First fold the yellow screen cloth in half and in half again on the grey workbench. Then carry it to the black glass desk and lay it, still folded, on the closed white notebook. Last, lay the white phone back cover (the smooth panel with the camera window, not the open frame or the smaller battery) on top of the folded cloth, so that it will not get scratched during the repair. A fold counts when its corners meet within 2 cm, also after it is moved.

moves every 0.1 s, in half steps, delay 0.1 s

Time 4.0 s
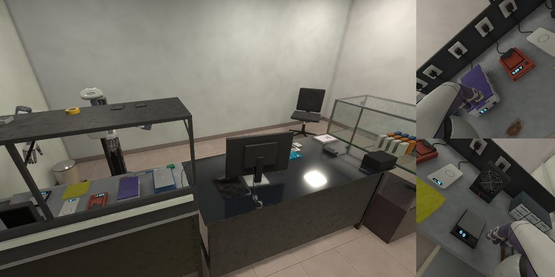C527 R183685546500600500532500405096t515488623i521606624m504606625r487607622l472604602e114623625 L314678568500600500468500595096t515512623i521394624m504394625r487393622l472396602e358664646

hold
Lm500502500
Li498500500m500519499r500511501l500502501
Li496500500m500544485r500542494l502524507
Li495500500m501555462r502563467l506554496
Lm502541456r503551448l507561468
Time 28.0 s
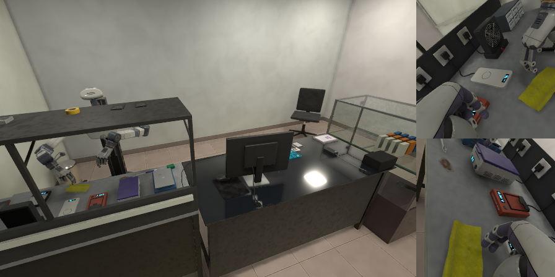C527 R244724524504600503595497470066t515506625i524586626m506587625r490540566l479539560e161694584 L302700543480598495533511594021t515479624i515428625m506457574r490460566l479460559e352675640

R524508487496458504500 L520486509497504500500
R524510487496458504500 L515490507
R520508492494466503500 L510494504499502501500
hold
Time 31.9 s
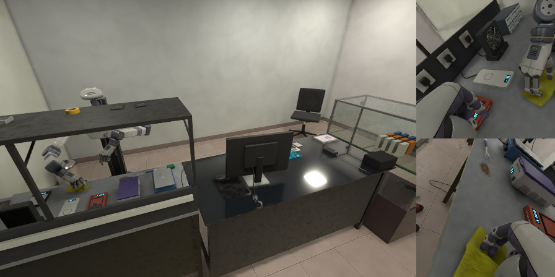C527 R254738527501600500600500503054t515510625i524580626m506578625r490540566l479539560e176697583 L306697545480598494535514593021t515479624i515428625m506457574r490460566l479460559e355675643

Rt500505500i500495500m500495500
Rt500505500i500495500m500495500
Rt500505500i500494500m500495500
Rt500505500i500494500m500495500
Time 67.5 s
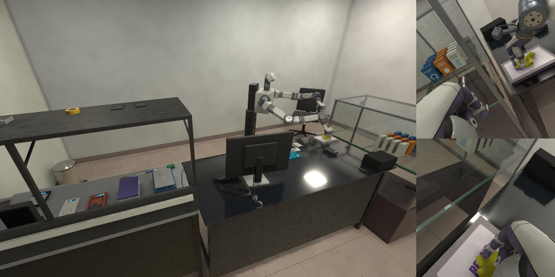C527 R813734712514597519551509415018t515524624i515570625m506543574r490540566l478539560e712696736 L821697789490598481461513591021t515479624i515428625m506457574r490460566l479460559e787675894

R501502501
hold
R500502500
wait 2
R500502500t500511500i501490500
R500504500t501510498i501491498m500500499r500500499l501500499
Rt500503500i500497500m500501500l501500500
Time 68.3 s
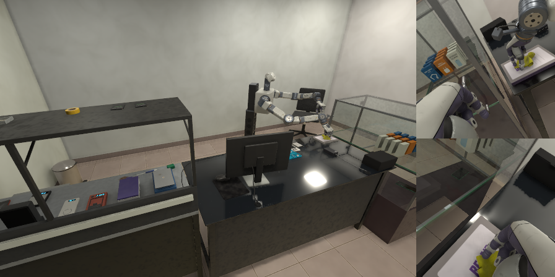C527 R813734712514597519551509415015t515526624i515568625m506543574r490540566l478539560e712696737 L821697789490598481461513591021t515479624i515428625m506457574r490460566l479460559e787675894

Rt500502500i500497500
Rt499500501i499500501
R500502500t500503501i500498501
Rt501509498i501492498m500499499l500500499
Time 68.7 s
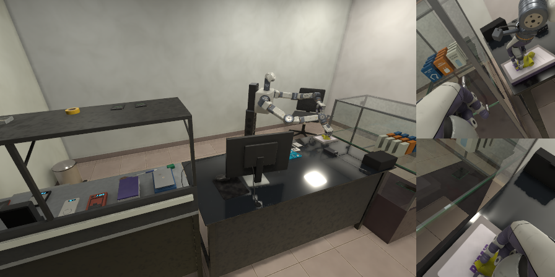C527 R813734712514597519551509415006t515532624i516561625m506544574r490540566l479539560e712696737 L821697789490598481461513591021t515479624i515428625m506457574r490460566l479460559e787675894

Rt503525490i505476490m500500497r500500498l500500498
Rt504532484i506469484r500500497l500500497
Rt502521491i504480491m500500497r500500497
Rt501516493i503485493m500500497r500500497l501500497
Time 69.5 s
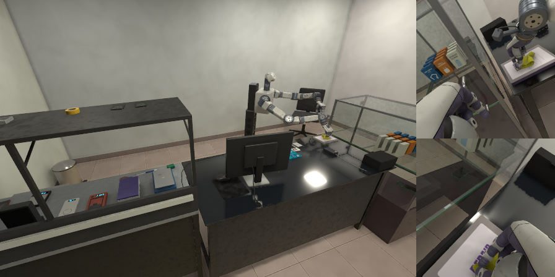C527 R813735712513597519551509415000t515539623i517552623m506544568r491540560l479539555e712697737 L821697789490598481461513591021t515479624i515428625m506457574r490460566l479460559e787675894

Rt500502500i499499500m500500497r499501498l500501498
Rt500501500i499500500m500500499r499502500l500501499
Ri500501500m500500501l500501501
R500498500t500498500i499503501m500500502r500501501l500500501
R500494500t500490501i499511502m500498504r500500503l500500503
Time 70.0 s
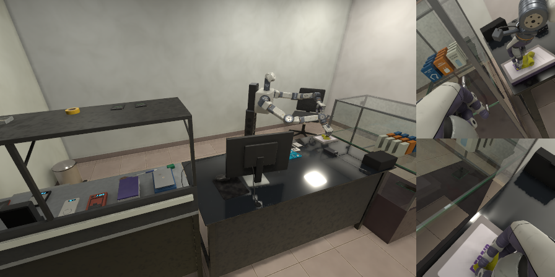C527 R813735712514597519551509415000t515539624i517553624m506544566r490541559l479541553e712697737 L821697789490598481461513591021t515479624i515428625m506457574r490460566l479460559e787675894

R500492500t500482501i498518501m500499505r500499504l500499504
R500490500t500483500i499517500m500500503l500499503
R500492500t500489500m500500502r500500502
R500492500i500505500m500500502r500500502l500500502
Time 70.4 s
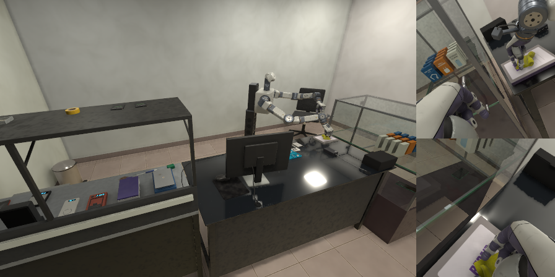C527 R813733712513597519551509415017t515524625i515569625m507543571r490540563l478540557e712696736 L821697789490598481461513591021t515479624i515428625m506457574r490460566l479460559e787675894

R500480500m500500503r500500502
R500464500r500500502
R493446496500498500500r500500502l501500501
R485436493497494500500
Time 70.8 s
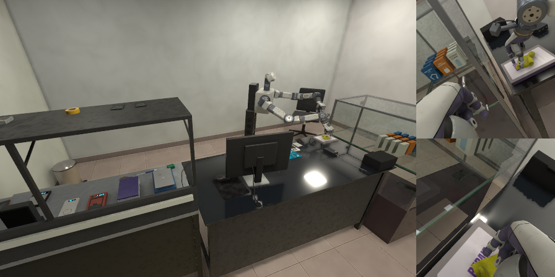C527 R813729712514597519551509415025t515519624i515574625m507543573r490540565l478540558e712695736 L821697789490598481461513591021t515479624i515428625m506457574r490460566l479460559e787675894

R476442490494484497500
R470458490490472496500l500499501
R466478488489464497500
R466486486487462496500
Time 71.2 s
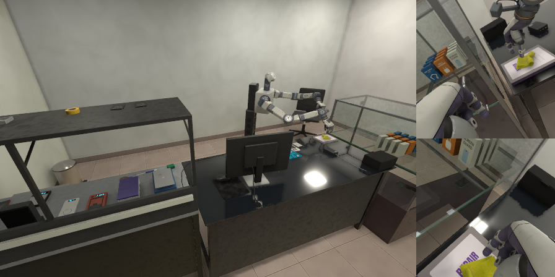C527 R809719711513598516560505420025t515519624i515574625m507543574r490540566l479539559e708694731 L821697789490598481461513591021t515479624i515428625m506457574r490460566l479460559e787675894

R466488486487462496500
R465490487487462496500
R463490488487462496500
R463492486487462496500
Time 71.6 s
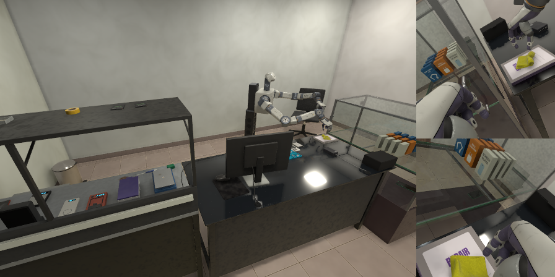C527 R802716708512599511578497438025t515519624i515574625m507543574r490540566l478539560e699697724 L821697789490598481461513591021t515479624i515428625m506457574r490460566l479460559e787675894

R463490486486462494500e448500467
R463492486487462496500
R463490486487462496500
R463490486487462496500
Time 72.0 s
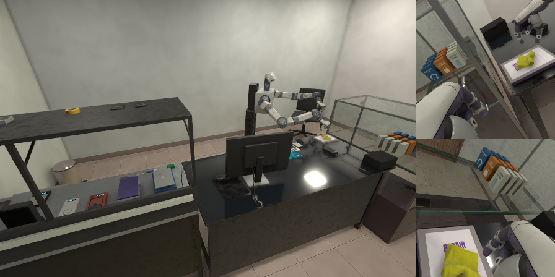C527 R795714705514599505591489460025t515519624i515574625m507543574r490540566l478539560e689697718 L821697789490598481461513591021t515479624i515428625m506457574r490460566l479460559e787675894

R463492486487464496500
R465492487487464496500
R473494490490474496500
hold
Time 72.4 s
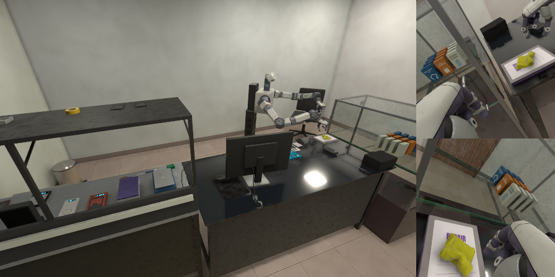C527 R788712702516599499598484485025t515519624i515574625m507543574r490540566l478539560e680697714 L821697789490598481461513591021t515479624i515428625m506457574r490460566l479460559e787675894

R499500499500496500500
R501500499
hold
hold
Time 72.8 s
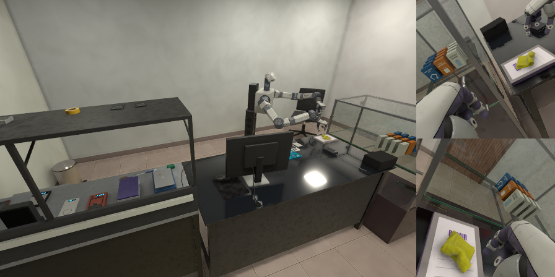C527 R787712701517599498598483492025t515519624i515574625m507543574r490540566l478539560e679697713 L821697789490598481461513591021t515479624i515428625m506457574r490460566l479460559e787675894

Rt500496501i499506501
Rt500485501i499517501
Rt500475500i500525500
Rt501474498i501524497
hold
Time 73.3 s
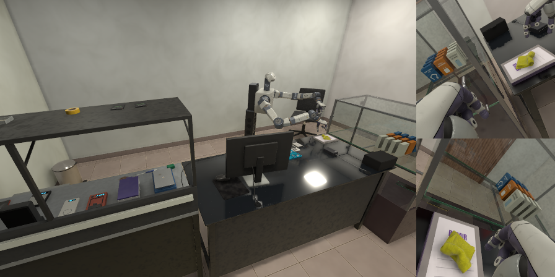C527 R787712701517599499598483491048t515505626i514591627m507543574r490540566l478539560e679697714 L821697789490598481461513591021t515479624i515428625m506457574r490460566l479460559e787675894

hold
Rt500497499
hold
hold
hold
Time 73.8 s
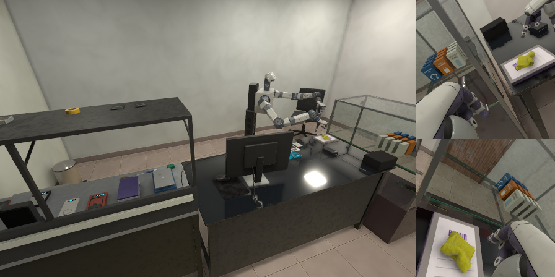C527 R787712701517599499598483491070t515488623i515602625m507543574r490540566l478539560e679697714 L821697789490598481461513591021t515479624i515428625m506457574r490460566l479460559e787675894

hold
R470500487499496501500t500514501i500491500
R441500471500492503500t500517500i500489500
R411502455500488506500t500515497i500489499
R399502451500486506500t500510492i500489489
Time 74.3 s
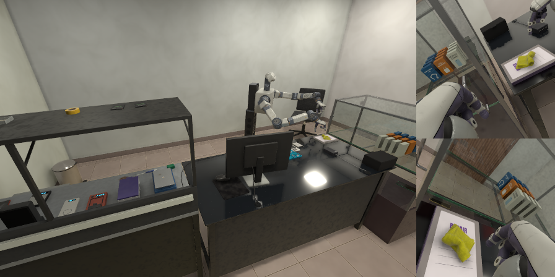C527 R780712698516599499599484495051t516502624i515592625m507543574r490540566l478539560e674696712 L821697789490598481461513591021t515479624i515428625m506457574r490460566l479460559e787675894

R393502448500484506500i500494493
R392502447500484506500t500503495i500497493
R390502445500484506500t500503498i500499500
R390502445499484507500t500508498i501493500m500500498r500500498l501501498
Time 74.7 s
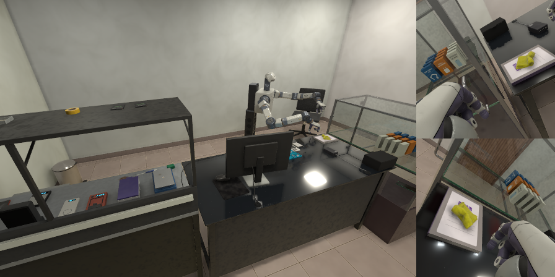C527 R759713687512599500599488505039t516510616i515584617m507543574r490540566l478539560e657694708 L821697789490598481461513591021t515479624i515428625m506457574r490460566l479460559e787675894

R392502447500484508500t500503499i500498500m499500500r500500499l501500499
R390502445500482508500t500505499i500495499m500500498r500500498l500500498
R392502447501484507500t500508498i500492497m500500497r500500497l500500497
R390502445500484506500t500510498i501490498l501500497
